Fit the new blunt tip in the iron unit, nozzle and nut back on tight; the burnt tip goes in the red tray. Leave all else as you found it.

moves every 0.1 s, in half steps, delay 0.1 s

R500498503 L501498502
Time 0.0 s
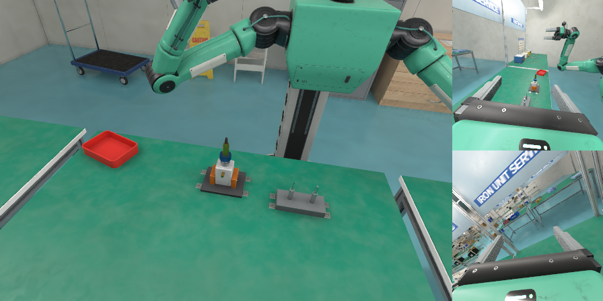C539 R490522403495506400409542507110e449599475 L628554375400508497498513599110e722613431

B500500494
B500500479
B500500461
B500500448
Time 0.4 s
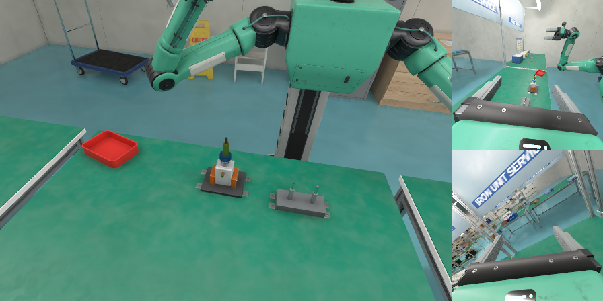C539 R485522408491506401410542511110e448599479 L622554374400508501502513599110e720613427

B500500445
B500500450
R504498502 B500500464
B500500483
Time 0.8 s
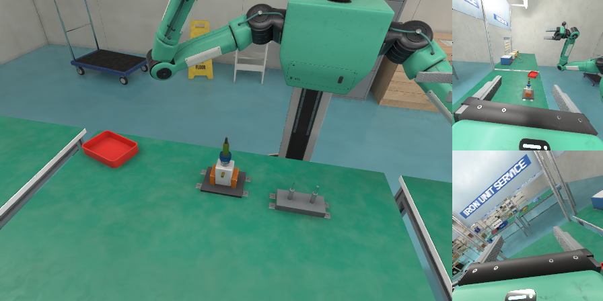C539 R469522427476506403412542524110e444599502 L599553372402508516517513598110e705613411

hold
hold
hold
hold
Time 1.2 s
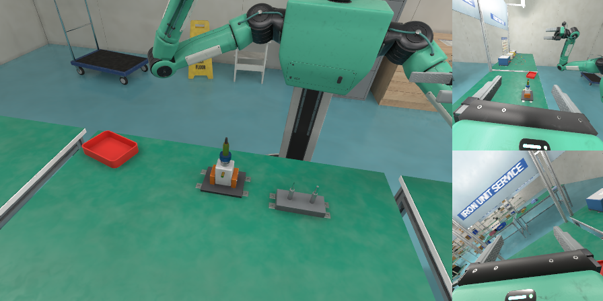C539 R469522429475506403413542525110e444599507 L598554372402508518519513597110e701613408

R496508501504500499500 L495502507497502497500
R490518498509502498491 L488506513498502494500
R481538493516504497500 L474512522494504490500
R472556489524504498491 L462518530488508484500
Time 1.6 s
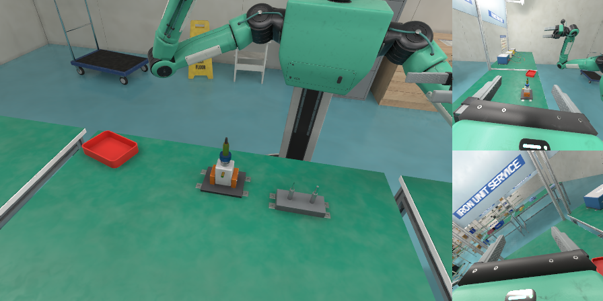C539 R467525428474511404413542528101e444599508 L595555374402511519520513597110e701612407

R461572486530506495500 L449526539486510478500
R456580485534508494490 L440532547484512472500
R456586485537508494500 L434536552484512469500
R456584485539508493491 L434536552481512469500
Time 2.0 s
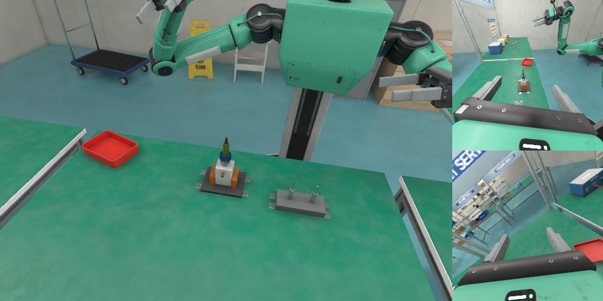C539 R458541424471533410417537541082e443600513 L584561382408530524531519593110e697607402

R456584485539508493500 L434536549481512469500
R457582487537506494491 L434534543481512469500
R458582488537506494500e498496501 L433534539484514469500
R458582488537508494491e499498490 L433534536484514469500
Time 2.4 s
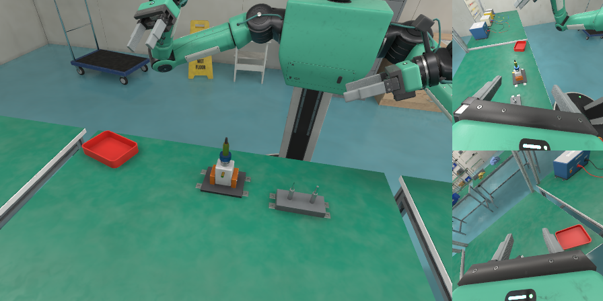C539 R449559421469558425420527554064e442598518 L569569392420553527544523587110e685599393

R457582487537508494500e493482498 L434534531481512469500
R458580488537508494490e490470503 L432534525481512469490
R458578491537508494500 L428532520482512470500
R460578490534508494493e499490477 L425534514482512470491
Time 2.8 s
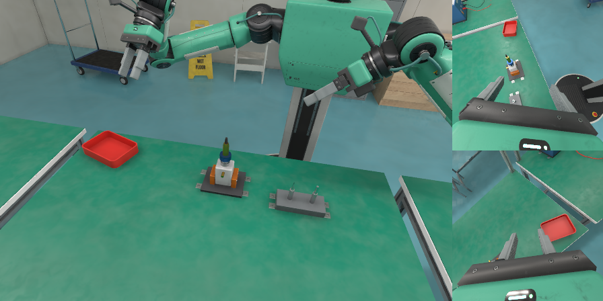C539 R439577418468578446425514564045e441594518 L554577398437573526558522579100e668590386

R464570489532506494500e498488476 L424534507482512470500
R469558492529506496500e496480480 L423532503481514469491
R480538496520504499500e498486483 L421530497481514469500
R489522499511502498500 L420530493482512470490
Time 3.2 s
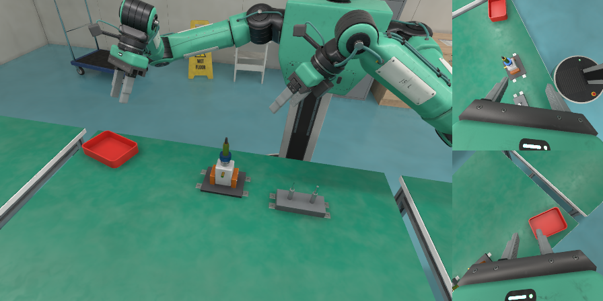C539 R431592415470589467428502570038e440591514 L537584399458589520570517569082e645580384

R498510501 L420532487481512472500
R503500500502500499497 L420532484481512472490
R504496502500500500497 L420530484482512470500
L423532484482512470493
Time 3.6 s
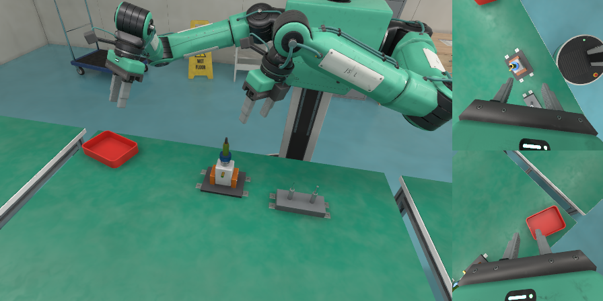C539 R430594415471591470429500570035e440590512 L520592396481597511579509561062e621570388

L439536487482512473500
L454540489485510479500
L469546492490506488500
L479554494
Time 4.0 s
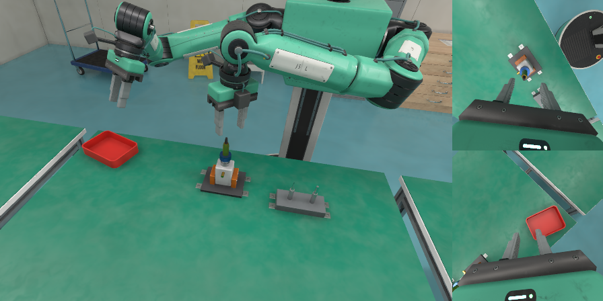C539 R430594415471591470429500570035e440590512 L507600393500600501584500554055e600563399

L489558496
L494556500
L500542500
L501526502
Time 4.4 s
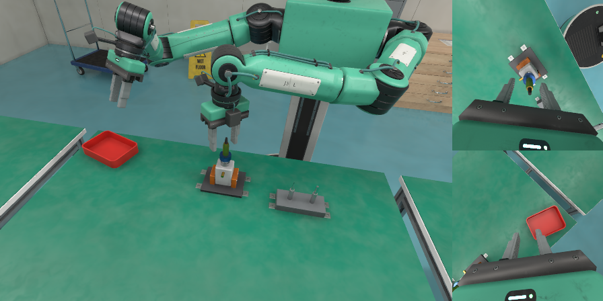C539 R430594415471591470429500570035e440590512 L504612392501600500585500553055e596568402

L504512502
hold
hold
hold
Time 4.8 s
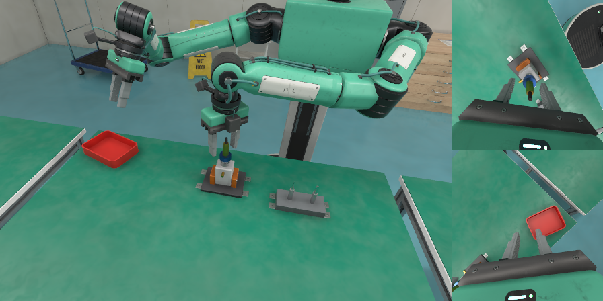C539 R430594415471591470429500570035e440590512 L504615392500600500585500553055e596571401

hold
hold
R504496502 L503496503
R504494502 L504494505
hold
L504498502
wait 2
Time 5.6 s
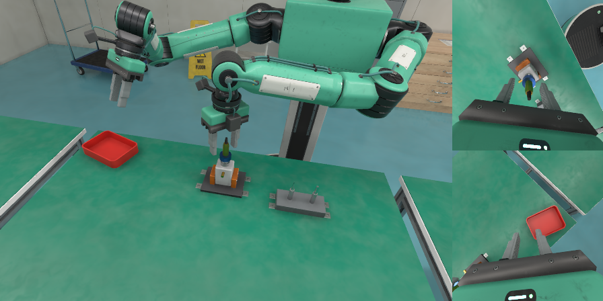C539 R430594415471591470429500570035e440590512 L504614393500600500585500553055e597571401

L504504502500500500497
L506512500500500500490e498504501
L509522498e504510499
L510528497500500500497e504516499
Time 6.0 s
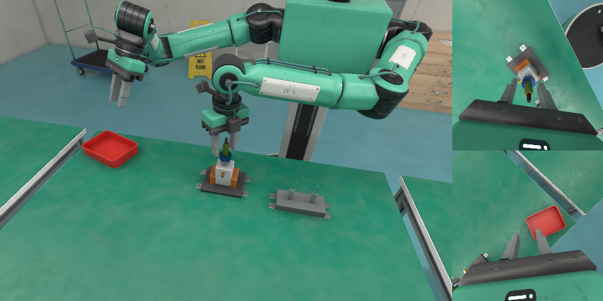C539 R430594415471591470429500570035e440590512 L505616393500600499585500553045e597571401

L510526499e507516499
L507518499500506500497e501510502
L504506502500546500500e497502503
R503498503 L503500503500588500500
